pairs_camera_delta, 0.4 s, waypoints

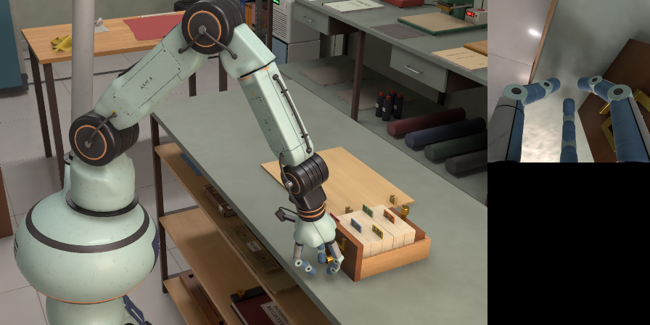R 173 230 1441, 20 82 54, 92 -35 20, 29, tips 0 -22 146, 20 11 147, -19 11 147. Base. Camera 898, 0 -89 -47

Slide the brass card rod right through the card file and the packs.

position x=+5 y=-1 z=+2 rotation rx=+0.0 ry=+0.1 rz=-0.1 grip=+1 thumb thumb_x=+0 thumb_y=+0 thumb_z=+0 index index_x=+0 index_y=+0 index_z=+0 middle middle_x=+0 middle_y=+0 middle_z=+0 | base forward=+0 left=+0 turn_left=+0.0
